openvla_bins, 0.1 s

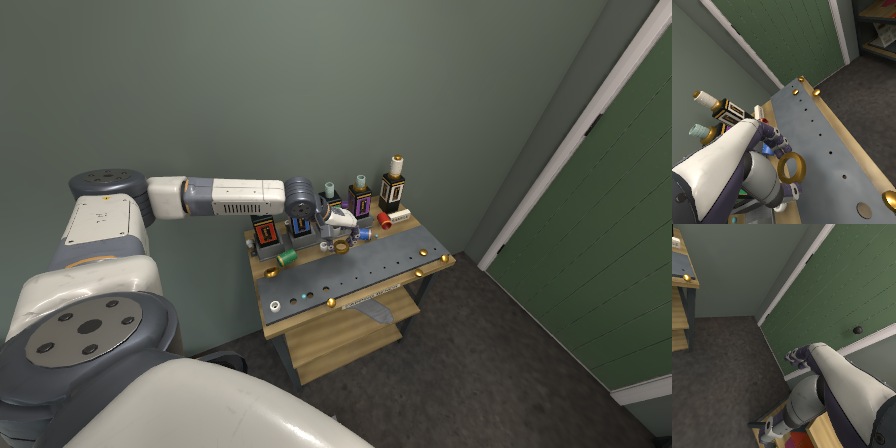R 587 271 257, 0 72 69, 53 -59 61, 96, tips 15 -12 123, 21 106 124, 4 106 125, -13 107 122, -28 104 102. L 20 57 687, 1 71 70, -89 32 -32, 41, tips 15 -12 124, 24 -68 125, 7 -67 126, -10 -42 57, -22 -41 52. Base. Head 32 44. Camera 643, 0 -72 -69

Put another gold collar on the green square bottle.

128 128 128 128 128 128 255 128 128 128 128 128 128 128 128 128 128 128 128 128 128 128 125 106 128 128 124 123 69 128 128 128 128 128 128 128 128 128 128 128 128 128 128 128 128 128 128 128 128
